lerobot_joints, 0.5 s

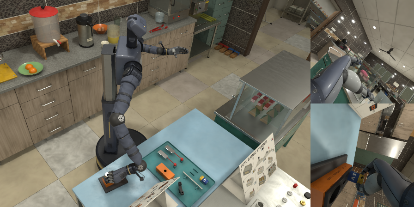R joints -43 68 4 60 47 -98 71, -38 -712 877, -78 42 -47, -48 -88 0, 15, tips 16 25 124, 15 66 125, 6 43 66, -9 41 59, -20 37 55. L joints -32 53 17 120 23 19 109, 463 313 1170, 50 -86 8, -80 -50 -33, 96, tips 15 12 123, 21 -106 124, 4 -106 125, -13 -107 122, -28 -104 102. Torso joints 796. Base. Camera 116 -1612 2308, 7 74 -67, 100 -1 9
{"right_j1.pos": -42.5, "right_j2.pos": 67.8, "right_j3.pos": 3.9, "right_j4.pos": 59.5, "right_j5.pos": 46.8, "right_j6.pos": -98.2, "right_j7.pos": 70.9, "right_grip.pos": 15, "right_thumb_x.pos": 15.6, "right_thumb_y.pos": 25.1, "right_thumb_z.pos": 124.3, "right_index_x.pos": 14.8, "right_index_y.pos": 66.3, "right_index_z.pos": 125.0, "right_middle_x.pos": 6.4, "right_middle_y.pos": 43.4, "right_middle_z.pos": 66.4, "right_ring_x.pos": -9.5, "right_ring_y.pos": 40.6, "right_ring_z.pos": 59.4, "right_little_x.pos": -19.8, "right_little_y.pos": 37.4, "right_little_z.pos": 55.3, "left_j1.pos": -32.2, "left_j2.pos": 52.8, "left_j3.pos": 17.1, "left_j4.pos": 120.0, "left_j5.pos": 22.8, "left_j6.pos": 18.8, "left_j7.pos": 109.0, "left_grip.pos": 100, "left_thumb_x.pos": 15.0, "left_thumb_y.pos": 12.0, "left_thumb_z.pos": 123.1, "left_index_x.pos": 21.1, "left_index_y.pos": -105.6, "left_index_z.pos": 124.2, "left_middle_x.pos": 4.0, "left_middle_y.pos": -106.2, "left_middle_z.pos": 125.3, "left_ring_x.pos": -12.6, "left_ring_y.pos": -106.9, "left_ring_z.pos": 121.5, "left_little_x.pos": -28.1, "left_little_y.pos": -104.4, "left_little_z.pos": 102.2, "t1.pos": 796.5, "forward.pos": 0.0, "left.pos": 0.0, "turn_left.pos": 0.0}

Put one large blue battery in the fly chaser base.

{"right_j1.pos": -37.5, "right_j2.pos": 66.3, "right_j3.pos": 0.5, "right_j4.pos": 56.7, "right_j5.pos": 44.7, "right_j6.pos": -97.6, "right_j7.pos": 70.1, "right_grip.pos": 0, "right_thumb_x.pos": 16.3, "right_thumb_y.pos": 46.4, "right_thumb_z.pos": 118.3, "right_index_x.pos": 18.0, "right_index_y.pos": 47.1, "right_index_z.pos": 118.5, "right_middle_x.pos": 6.3, "right_middle_y.pos": 43.4, "right_middle_z.pos": 66.3, "right_ring_x.pos": -9.8, "right_ring_y.pos": 40.0, "right_ring_z.pos": 59.3, "right_little_x.pos": -19.1, "right_little_y.pos": 37.4, "right_little_z.pos": 55.7, "left_j1.pos": -32.2, "left_j2.pos": 52.8, "left_j3.pos": 17.1, "left_j4.pos": 120.0, "left_j5.pos": 22.8, "left_j6.pos": 18.9, "left_j7.pos": 109.0, "left_grip.pos": 100, "left_thumb_x.pos": 15.0, "left_thumb_y.pos": 12.0, "left_thumb_z.pos": 123.1, "left_index_x.pos": 21.1, "left_index_y.pos": -105.6, "left_index_z.pos": 124.2, "left_middle_x.pos": 4.0, "left_middle_y.pos": -106.2, "left_middle_z.pos": 125.3, "left_ring_x.pos": -12.6, "left_ring_y.pos": -106.9, "left_ring_z.pos": 121.5, "left_little_x.pos": -28.2, "left_little_y.pos": -104.4, "left_little_z.pos": 102.2, "t1.pos": 796.5, "forward.pos": 0.4, "left.pos": 0.0, "turn_left.pos": 0.0}
